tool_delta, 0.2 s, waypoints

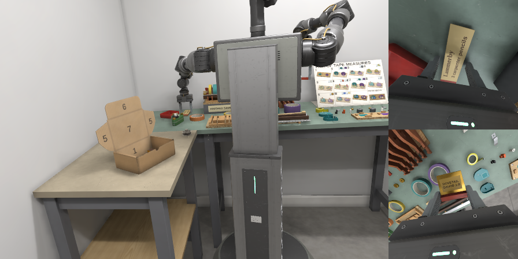R 641 263 1697, 0 100 0, 87 0 -50, 59. L -104 465 1966, 0 100 -1, 99 0 -15, 62. Base. Camera 1365, -3 30 95, 100 10 0

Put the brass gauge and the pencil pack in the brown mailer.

R499500499500500500494 L500499506500500500497 B500500500
